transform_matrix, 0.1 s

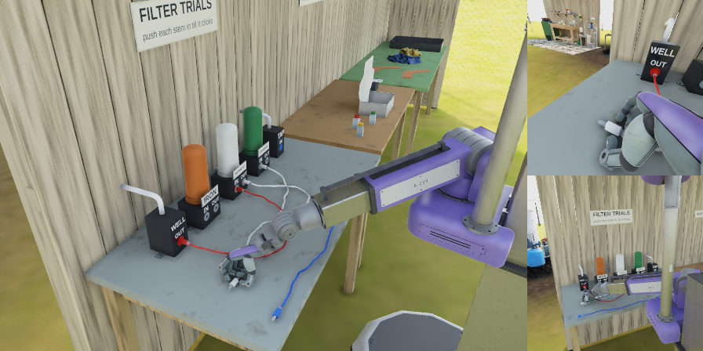R 469 620 1, -13 50 -86, 97 26 0, 13, tips 17 25 104, 17 70 105, 7 36 86, -9 31 78, -18 32 70. Base. Camera -135 1237 837, 55 -68 -48, -78 -62 -1
matrix: -0.224 0.966 -0.132 0.469 0.828 0.260 0.498 0.620 0.515 0.002 -0.857 0.001; gripper: 0.013; thumb: 0.017 0.025 0.104; index: 0.017 0.070 0.105; middle: 0.007 0.036 0.086; ring: -0.009 0.031 0.078; little: -0.018 0.032 0.070
base: 0.000 0.000 0.000

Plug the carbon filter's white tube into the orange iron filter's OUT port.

matrix: -0.223 0.966 -0.130 0.469 0.828 0.259 0.498 0.620 0.514 0.003 -0.858 -0.005; gripper: 0.009; thumb: 0.017 0.026 0.104; index: 0.018 0.068 0.104; middle: 0.007 0.036 0.087; ring: -0.008 0.031 0.077
